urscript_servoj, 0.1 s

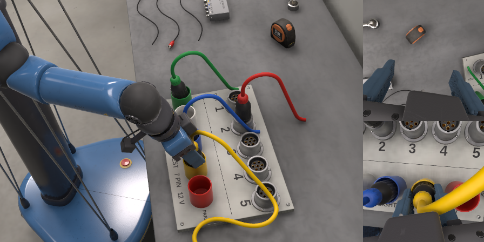R joints 11 2 95 17 -83 -49, 509 -231 82, 30 23 -93, 62 -78 0, 37. L joints 2 19 104 1 -109 -2, 571 233 239, 24 0 -97, 0 -100 0, 94. Torso joints 832. Base. Camera 737 -829 922, -25 61 -75, 96 26 -10
servoj([0.1855, 0.0338, 1.6637, 0.2925, -1.4401, -0.8545]) # right
rq_move(155) # right
servoj([0.0389, 0.3238, 1.8212, 0.0095, -1.9022, -0.0377]) # left
rq_move(0) # left
set_torso([0.832])
set_base([0.000, 0.000, 0.0000])

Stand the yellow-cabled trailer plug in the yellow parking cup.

servoj([0.1867, 0.0366, 1.6593, 0.2949, -1.4418, -0.8643]) # right
rq_move(114) # right
set_base([0.000, 0.000, 0.0006])
